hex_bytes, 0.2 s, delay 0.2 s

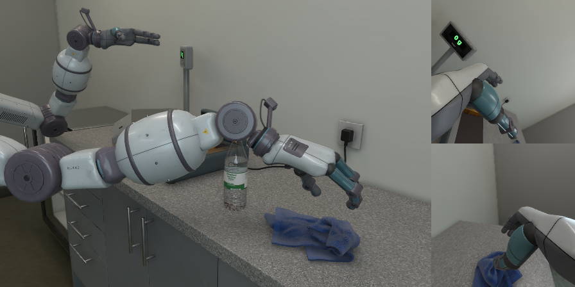R 251 303 710, 55 80 25, 62 -18 -76, 70, tips 21 13 153, 30 103 155, 6 104 154. L -275 -3 1382, 70 10 -70, -71 0 -71, 119, tips 21 13 152, 30 -130 154, 6 -130 154. Camera 446, 0 27 96, 100 -2 0

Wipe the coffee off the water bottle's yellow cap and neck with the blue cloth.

8217E75AC800800800695800800800800800800800800800800800801800800800000800800800800800800800800800
